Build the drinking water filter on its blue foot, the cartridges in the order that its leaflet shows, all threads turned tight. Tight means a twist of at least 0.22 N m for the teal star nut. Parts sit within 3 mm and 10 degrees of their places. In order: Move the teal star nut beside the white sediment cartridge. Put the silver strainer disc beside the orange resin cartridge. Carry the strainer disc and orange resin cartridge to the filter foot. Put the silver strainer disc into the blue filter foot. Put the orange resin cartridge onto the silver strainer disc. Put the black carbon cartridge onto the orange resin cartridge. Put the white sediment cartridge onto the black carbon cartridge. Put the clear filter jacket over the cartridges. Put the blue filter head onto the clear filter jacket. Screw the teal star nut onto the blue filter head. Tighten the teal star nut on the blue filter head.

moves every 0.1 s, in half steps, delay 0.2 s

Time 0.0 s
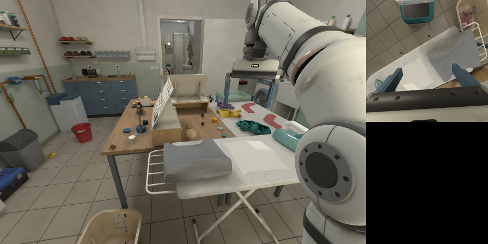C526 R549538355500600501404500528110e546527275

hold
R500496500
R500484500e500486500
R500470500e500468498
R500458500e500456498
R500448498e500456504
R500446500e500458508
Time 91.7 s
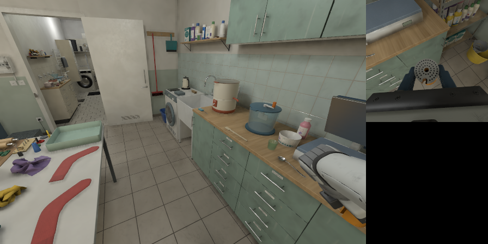C526 R620598309571571499498500400048e537525231

B518501515
B518501516
B519501515
B519502515
B518501514
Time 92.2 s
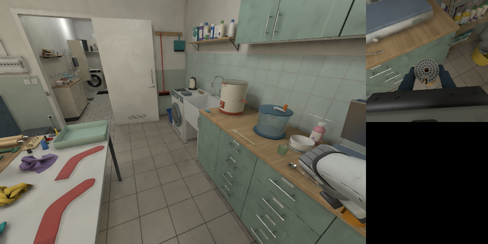C526 R620598309571571499498500400048e537525232

B518501513
B519502514
B519501514
B519501513
B519501513
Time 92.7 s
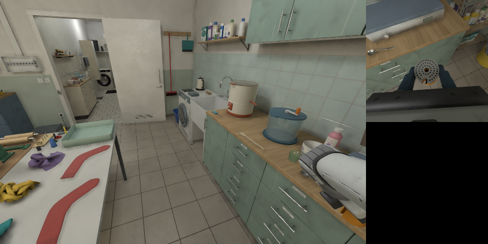C526 R620598309571571499498500400048e537525231

B519501513
B518501513
B518501513
B518501513
B519501513
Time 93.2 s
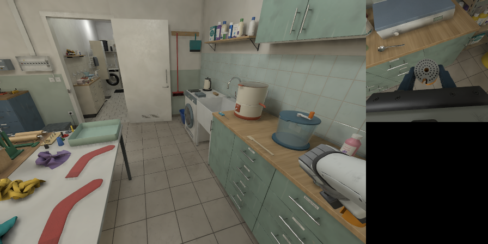C526 R620598309571571499498500400048e537525232

B519501513
B519501513
B518501513
B518501513
B519501514
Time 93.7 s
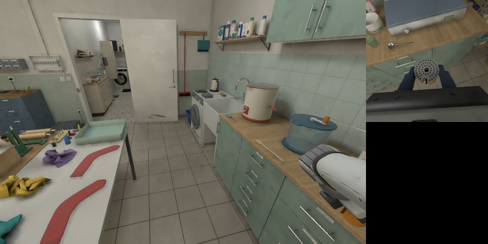C526 R620598309571571499498500400048e537525231

B519501514
B518501513
B518501513
B518501513
B518501513
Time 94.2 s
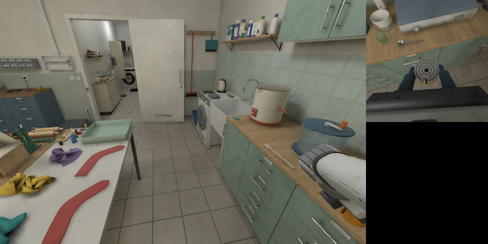C526 R620598309571571499498500400048e537525232

B518501513
B518501513
B518501514
B517501514
B518501514
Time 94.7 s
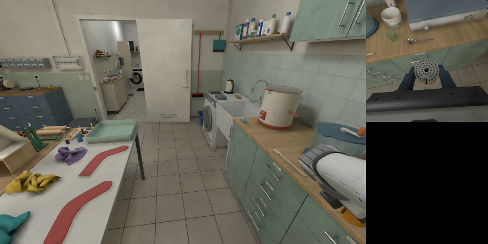C526 R620598309571571499498500400048e537525231

B517501513
B517501512
B517501513
B517501513
B517501512
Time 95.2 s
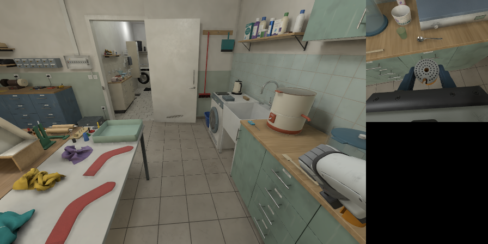C526 R620598309571571499498500400048e537525231

B517500512
B517501512
B516501513
B516501513
B516501513
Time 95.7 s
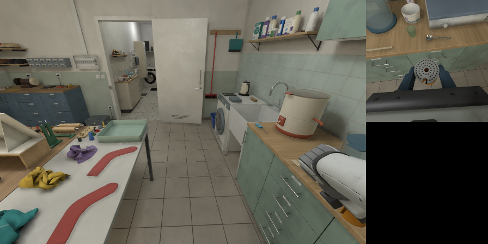C526 R620598309571571499498500400048e537525231

B516501512
B515501512
B515501512
B515501511
B515501511
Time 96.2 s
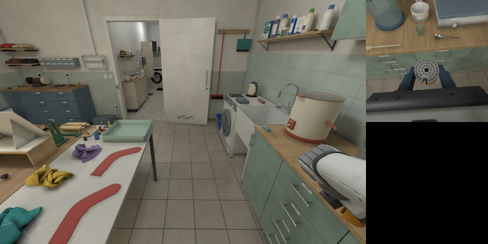C526 R620598309571571499498500400048e537525232

B515501511
B514501512
B514501512
B514501511
B514501511
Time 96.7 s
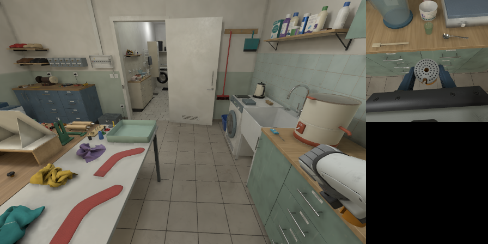C526 R620598309571571499498500400048e537525231

B514501510
B513501510
B513501510
B513501510
B513501510
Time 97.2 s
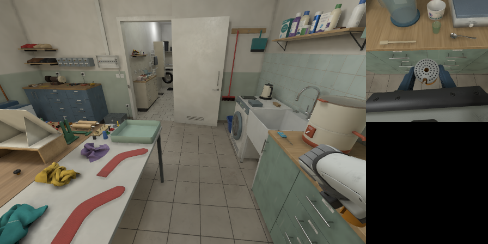C526 R620598309571571499498500400048e537525232

B512501509
B512501509
B512501510
B511501509
B511501509
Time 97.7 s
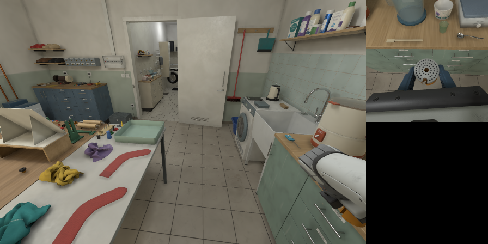C526 R620598309571571499498500400048e537525232

B511501509
B511501508
B510501508
B510501508
B510501507
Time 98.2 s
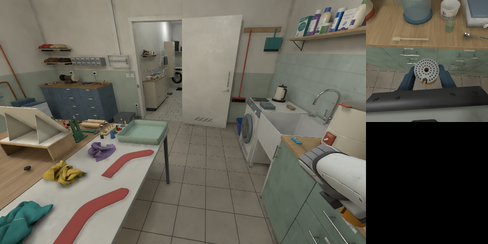C526 R620598309571571499498500400048e537525232

B509501507
B509501507
B509501507
B508501507
B508501506
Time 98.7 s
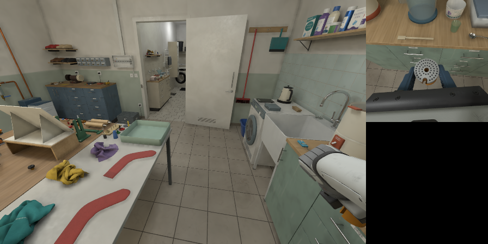C526 R620597309571571499498500400048e537525232

B508501506
B508501506
B507501506
B506501505
B506501505
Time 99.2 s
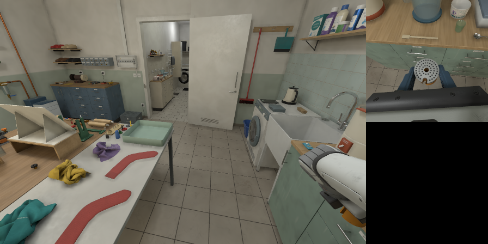C526 R620598309571571499498500400048e537525232

B506501506
B506501505
B505501505
B505501504
B505501505
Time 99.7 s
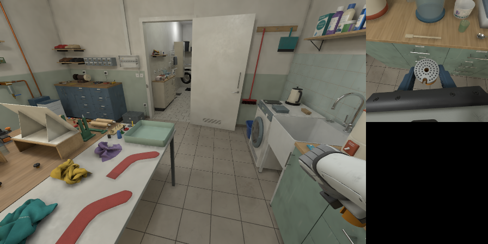C526 R620598309571571499498500400048e537525232

B504501505
B504501504
B504501504
B503501504
B503501504
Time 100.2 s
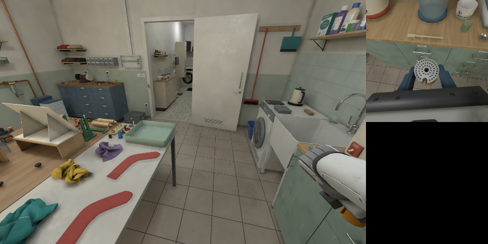C526 R620597309571571499498500400048e537525232

B503501505
hold
B501501504
B502501504
hold
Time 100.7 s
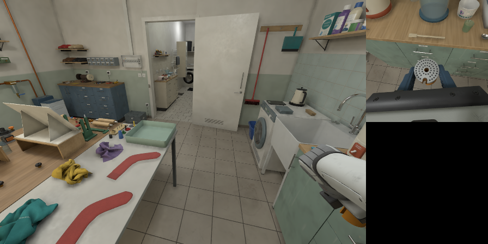C526 R620598309571571499498500400048e537525232

hold
hold
hold
B502501503
B504501503
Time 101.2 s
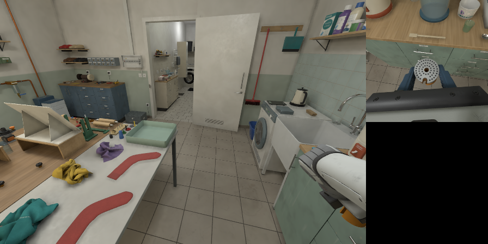C526 R620597309571571499498500400048e537525232

B505501502
B506501501
B507501501
B509501500
B510501500
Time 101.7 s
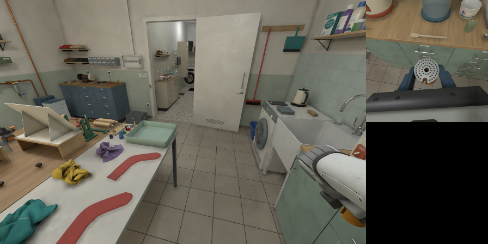C526 R620598309571571499498500400048e537525232

B510500499
B510500499
B511500499
B511500499
B510500499
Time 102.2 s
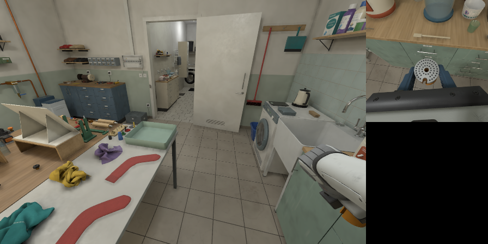C526 R620597309571571499498500400048e537525232

B509500499
B508500499
B506500499
B505500499
hold
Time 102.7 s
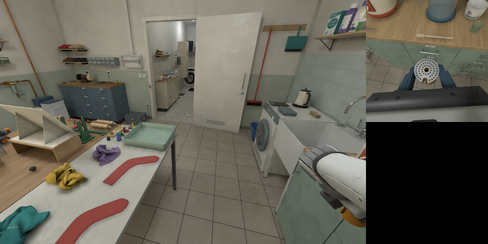C526 R620598309571571499498500400048e537525232

B502500499
hold
B502500499
B503500499
B505500499
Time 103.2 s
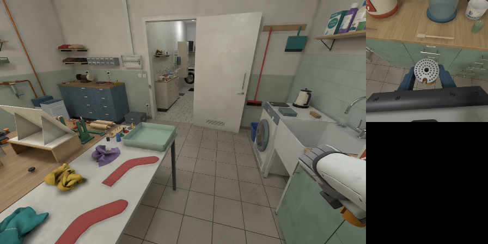C526 R620598309571571499498500400048e537525232

B507500499
B508500499
B508500499
B509500499
B511500499
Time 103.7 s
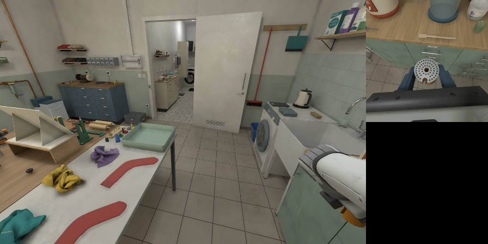C526 R620598309571571499498500400048e537525232

B511500499
B510500499
B510500499
B510500499
B509500499
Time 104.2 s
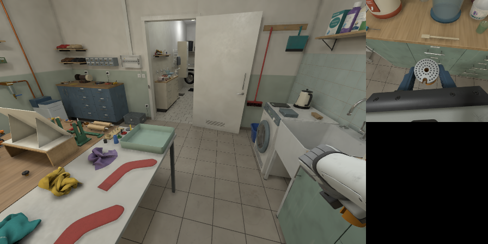C526 R620598309571571499498500400048e537525232

B508500499
B507500499
B505500499
B503500499
hold
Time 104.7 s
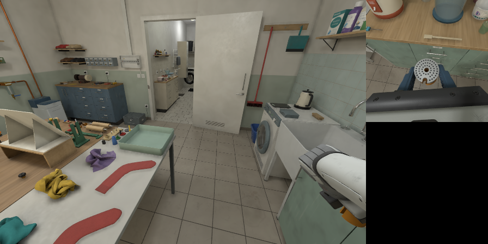C526 R620598309571571499498500400048e537525232

B501500499
B502500499
B504500499
B505500499
B506500499
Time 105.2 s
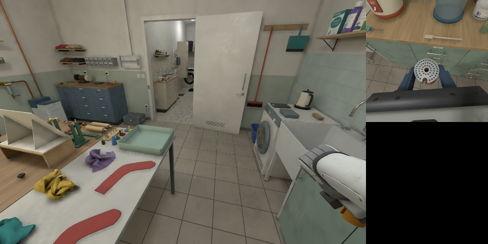C526 R620598309571571499498500400048e537525232

B508500499
B509500499
B510500499
B510500499
B510500500
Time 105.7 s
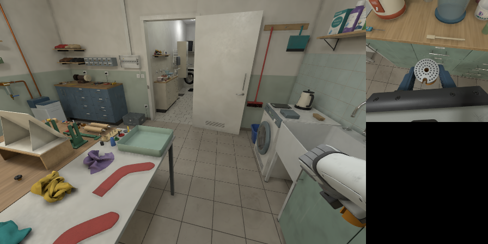C526 R620598309571571499498500400048e537525232

B511500500
B511500500
B510500500
B508500500
B507500500
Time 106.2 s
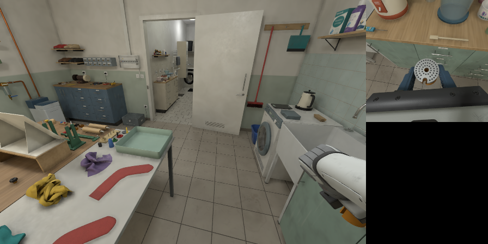C526 R620598309571571499498500400048e537525232

B506500500
B505500500
B503500500
hold
B501500500
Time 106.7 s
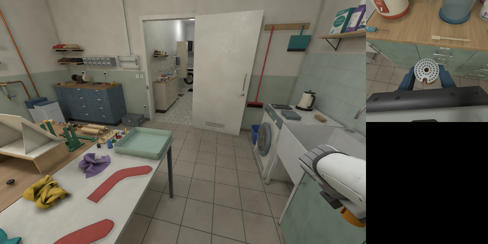C526 R620598309571571499498500400048e537525232

B503500500
B504500500
B505500500
B507500500
B508500500
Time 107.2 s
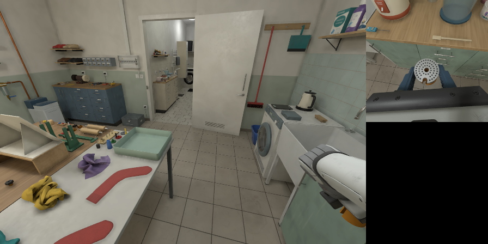C526 R620598309571571499498500400048e537525232

B509500500
B510500500
B510500500
B510500500
B511500500
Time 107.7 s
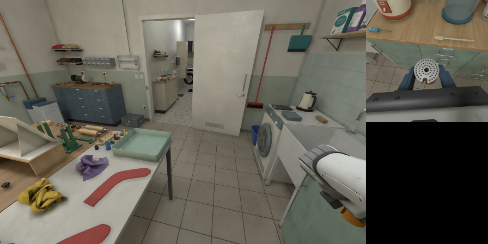C526 R620598309571571499498500400048e537525232

B511500500
B509500500
B508500500
B508500500
B506500500
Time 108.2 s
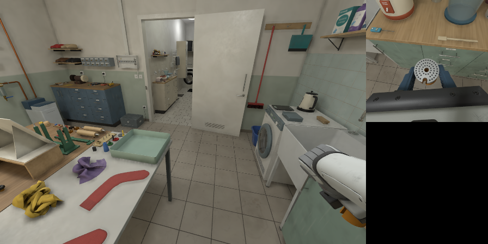C526 R620598309571571499498500400048e537525232

B504500500
B503500500
hold
B501500500
B502500500
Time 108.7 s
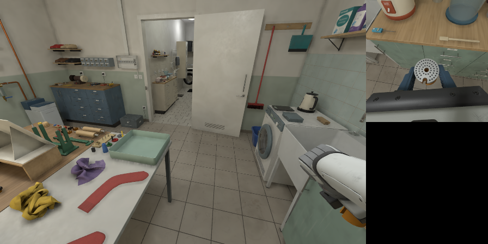C526 R620598309571571499498500400048e537525232

B504500500
B506500500
B507500500
B508500500
B509500500
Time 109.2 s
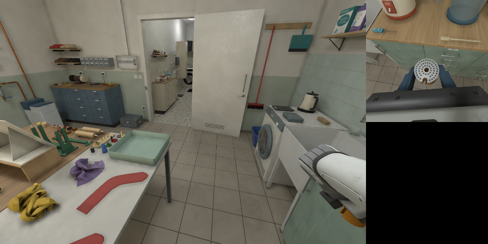C526 R620598309571571499498500400048e537525232

B510500500
B510500500
B510500500
B511500500
B511500500
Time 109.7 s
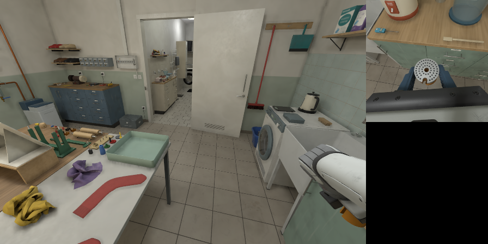C526 R620598309571571499498500400048e537525232

B509500500
B508500500
B507500500
B506500500
B505500500
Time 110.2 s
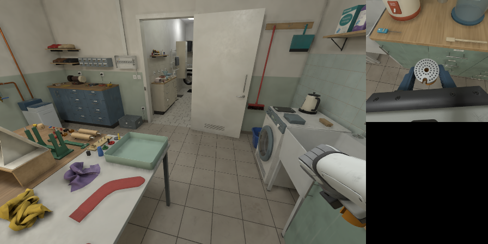C526 R620597309571571499498500400048e537525232

hold
hold
B501500500
B503500500
B504500500
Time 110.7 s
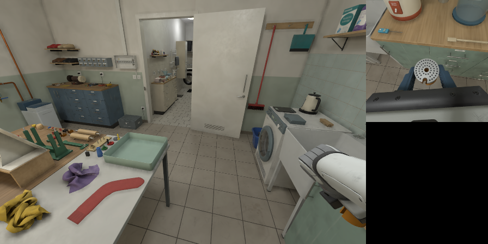C526 R620598309571571499498500400048e537525232

B506500500
B507500500
B508500500
B509500501
B510500501
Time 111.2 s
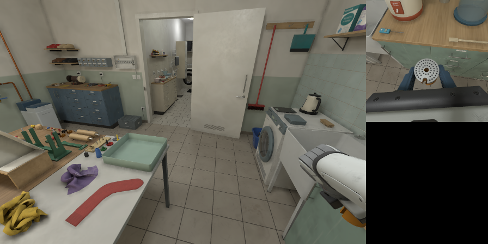C526 R620598309571571499498500400048e537525232

B511500501
B511500501
B510500501
B510500501
B510500501
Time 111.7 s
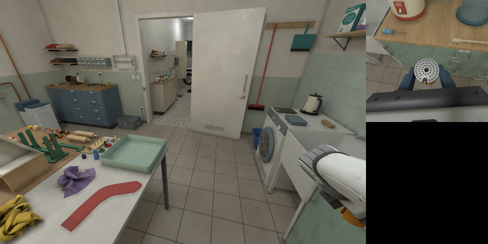C526 R620598309571571499498500400048e537525232

B509500501
B507500501
B505500501
B504500501
hold
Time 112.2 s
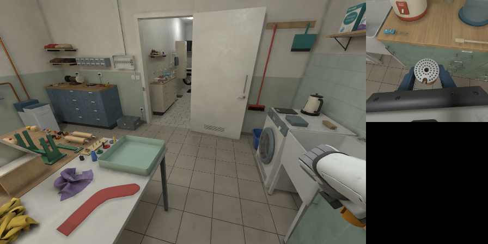C526 R620598309571571499498500400048e537525232

hold
B502500501
B503500501
B504500501
B506500501
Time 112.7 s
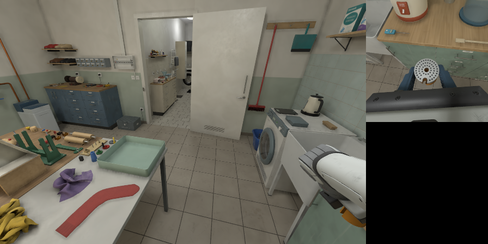C526 R620597309571571499498500400048e537525232

B507500501
B508500501
B510500501
B511500501
B510500501
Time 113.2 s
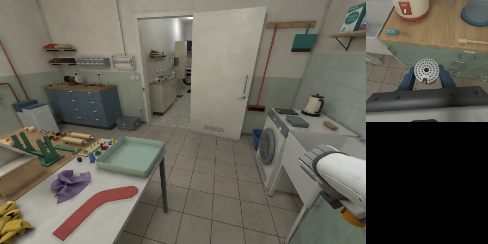C526 R620598309571571499498500400048e537525232

B510500501
B511500501
B510500501
B509500501
B508500501
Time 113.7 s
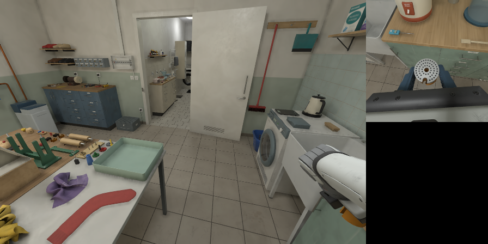C526 R620598309571571499498500400048e537525232

B507500501
B506500501
hold
B502500501
hold
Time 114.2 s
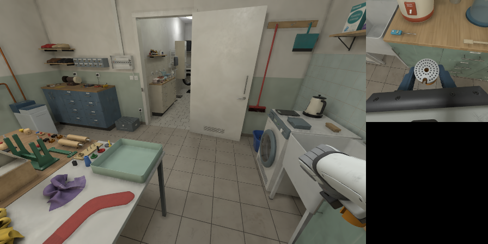C526 R620598309571571499498500400048e537525232

B502500501
B503500501
B504500501
B506500501
B508500501
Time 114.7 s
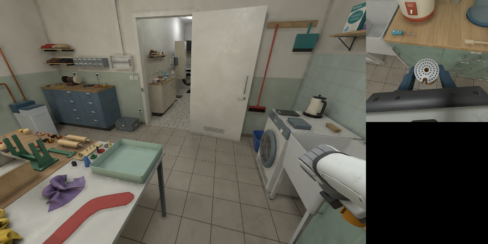C526 R620598309571571499498500400048e537525232

B509500501
B509500501
B510500501
B511500501
B511500501
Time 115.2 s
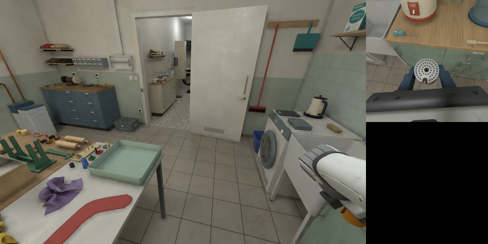C526 R620598309571571499498500400048e537525232

B510500501
B510500501
B509500501
B508500501
B507500501
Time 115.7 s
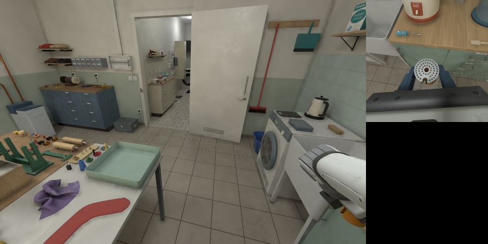C526 R620598309571571499498500400048e537525232

B505500501
B503500501
hold
B501500501
B502500501
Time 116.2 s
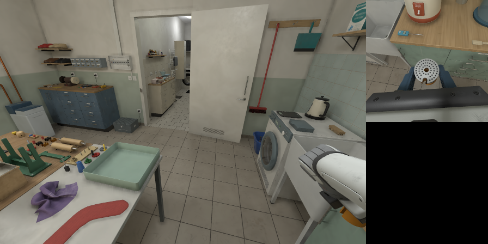C526 R620598309571571499498500400048e537525232

B503500501
B505500501
B506500501
B507500501
B509501501
